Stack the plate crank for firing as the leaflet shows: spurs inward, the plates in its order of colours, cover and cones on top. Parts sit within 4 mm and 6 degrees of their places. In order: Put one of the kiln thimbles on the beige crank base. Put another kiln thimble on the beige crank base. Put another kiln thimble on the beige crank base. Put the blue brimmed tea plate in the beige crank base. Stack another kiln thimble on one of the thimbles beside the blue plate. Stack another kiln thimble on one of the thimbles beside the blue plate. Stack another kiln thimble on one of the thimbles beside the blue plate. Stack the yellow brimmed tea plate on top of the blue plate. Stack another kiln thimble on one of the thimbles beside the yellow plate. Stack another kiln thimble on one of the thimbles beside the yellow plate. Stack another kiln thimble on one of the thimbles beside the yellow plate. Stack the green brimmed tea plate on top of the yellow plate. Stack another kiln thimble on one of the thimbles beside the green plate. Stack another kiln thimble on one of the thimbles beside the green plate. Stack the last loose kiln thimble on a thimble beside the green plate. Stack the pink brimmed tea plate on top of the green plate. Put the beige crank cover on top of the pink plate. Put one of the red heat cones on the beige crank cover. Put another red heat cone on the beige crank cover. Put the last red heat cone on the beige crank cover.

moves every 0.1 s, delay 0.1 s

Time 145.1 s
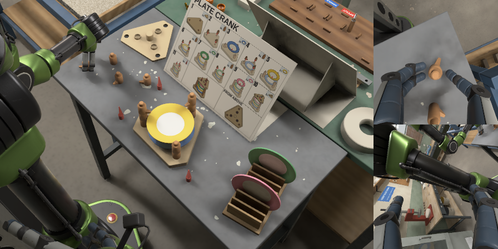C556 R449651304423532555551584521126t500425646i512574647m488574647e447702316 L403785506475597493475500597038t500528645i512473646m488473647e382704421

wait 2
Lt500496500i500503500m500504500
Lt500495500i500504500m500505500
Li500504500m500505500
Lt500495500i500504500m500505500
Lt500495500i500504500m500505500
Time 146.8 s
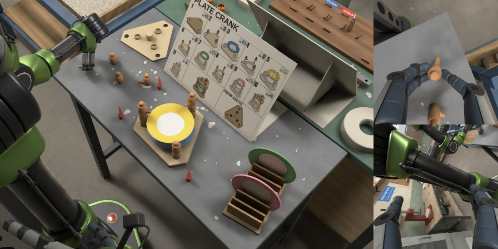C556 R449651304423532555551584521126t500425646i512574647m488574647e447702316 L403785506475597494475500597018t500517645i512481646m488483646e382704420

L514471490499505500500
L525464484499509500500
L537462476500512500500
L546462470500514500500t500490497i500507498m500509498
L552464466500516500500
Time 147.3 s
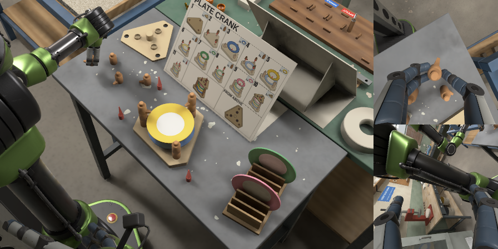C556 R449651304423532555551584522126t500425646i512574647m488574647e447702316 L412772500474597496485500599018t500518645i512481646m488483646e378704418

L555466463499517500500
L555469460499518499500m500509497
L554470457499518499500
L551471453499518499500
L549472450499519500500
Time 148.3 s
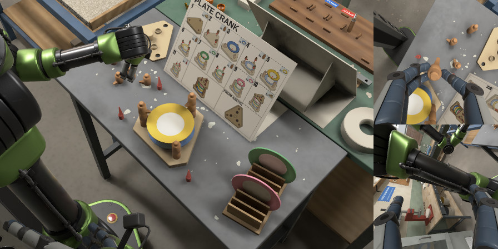C556 R449651304423532555550584522126t500425646i512574647m488574647e447702316 L453749463476596510537499593018t500517645i512481646m488483647e374704430

L533488433498522500500
L536492434498523500500
L538497434499523500500
L540502436499524500500
L542506438499524500500
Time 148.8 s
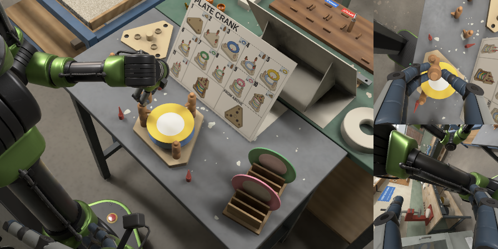C556 R449651304423532555551584522126t500425646i512574647m488574647e447702316 L468745437480596517564500577018t500517645i512481646m488483647e383705434

L541511442499524500500
L539516447499523499500
L531522457499520499500
L523525469499516499500
L514522481499511500500
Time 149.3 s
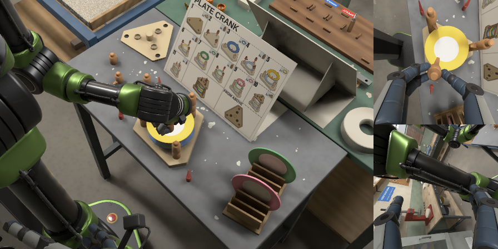C556 R449651304423532555551584522126t500425646i512574647m488574647e447702316 L484751417485596523584500554018t500517645i512481646m488483647e397705429

L507517491
L502510497499503499500
Lt500493498m500508497
L499502500t500495498i500505498m500507497
hold
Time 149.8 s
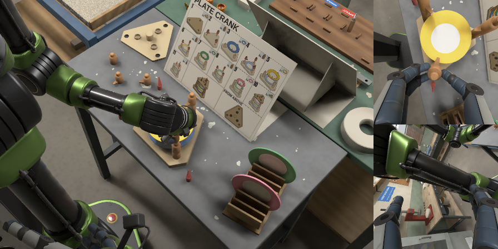C556 R449651304423532555551584522126t500425646i512574647m488574647e447702316 L487757413488597523588500547018t500518645i512481646m488483647e399705428

Lt500494498
Li500504499m500506498
L499501501499502500500
L500502501499504501500
L500505500498507501500
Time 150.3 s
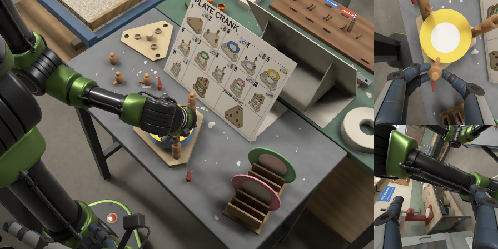C556 R449651304423532555551584522126t500425646i512574647m488574647e447702316 L487757413488597523589500546019t500518645i512482646m488483646e399705428

L500508500498508501500
L500510501498507500500
L499510501
L499509501
L499508501500501500500
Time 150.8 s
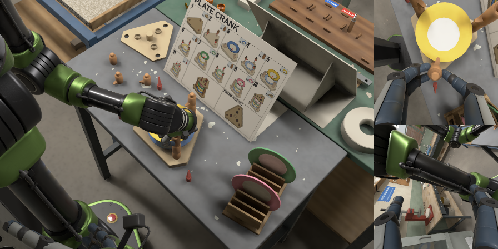C556 R449651304423532555551584522126t500425646i512574647m488574647e447702316 L487761413489597522592502539019t500518645i512482646m488483646e398705428

L499506501
hold
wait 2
L498501501t500495499i500504499m500504499
Lt500498500i500501500m500501500
Lt500501500i500499500m500499500
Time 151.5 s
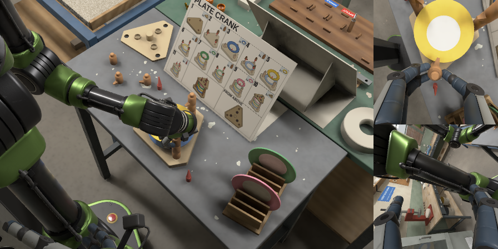C556 R449651304423532555551584522126t500425646i512574647m488574647e447702316 L487763413489597522592502538019t500518645i512481646m488483646e398705428

Lt500502500i500498500m500498500
L498495501t500504500i500497500m500497500
L499488501t500504500i500496500m500496500
L499476500t500506500i500495500m500494500
L500467500499499500500m500495500
L505463499498497499500
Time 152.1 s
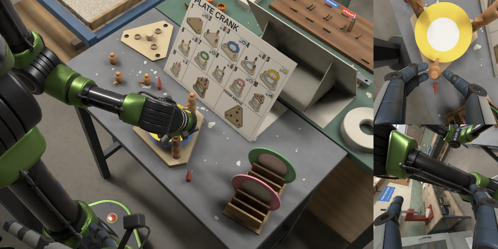C556 R449651304423532555550584522126t500425646i512574647m488574647e447702316 L487760413489597522592502538029t500524646i512477646m488478647e398705429

L513464498497494497500
L528470495494490495500
L542477492491487493500
L555485489489484492500
L564490487488482491500
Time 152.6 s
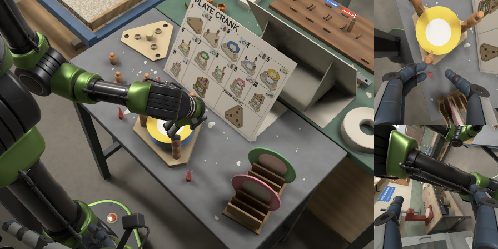C556 R449651304423532555551584522126t500425646i512574647m488574647e447702316 L495747412492599515589500547035t500527646i512475646m488475647e404704426

L569495486488481490500
L570497485487480489500
L571499486487480489500
L570499486487480489500
L569499486487481489500
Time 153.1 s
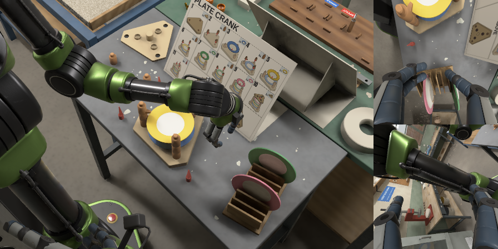C556 R449651304423532555551584522126t500425646i512574647m488574647e447702316 L523745406503600498573499568035t500527646i512475646m488475647e426697421

L564498487488482489500
L552497489490485491500
L538497492492489493500
L521498496
hold
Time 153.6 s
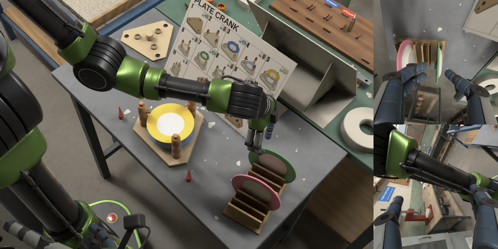C556 R450651304423532555550584522126t500425646i512574647m488574647e447702316 L548745401518597485556502583035t500527646i512475646m488475647e444685417

L502499500
hold
hold
hold
L500503499500499500500t500499500m500501500
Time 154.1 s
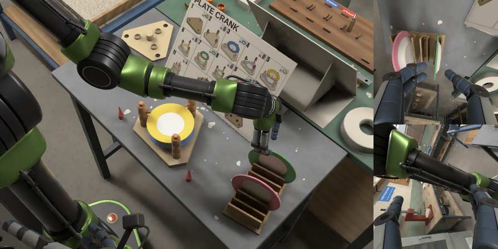C556 R449651304423532555551584522126t500425646i512574647m488574647e447702316 L551745401520597484554503584035t500527646i512475646m488475647e446684417

L501508498501498499500t500495499i500503500m500503499
L502515497t500497500m500503500
L502520497t500498500i500502500m500502500
L502519497t500494498i500504499m500505499
L502515498t500499500i500501500m500501500
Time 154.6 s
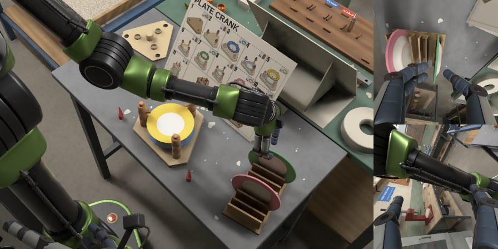C556 R449651304423532555551584522126t500425646i512574647m488574647e447702316 L552750399521597485552502585029t500523645i512477646m488478646e448682416

L501509499t500495499i500503499m500503499
Lt500501500i500500501m500500501
Lt500496499i500503499m500503499
Lt500503501i500500501m500499501
hold
hold
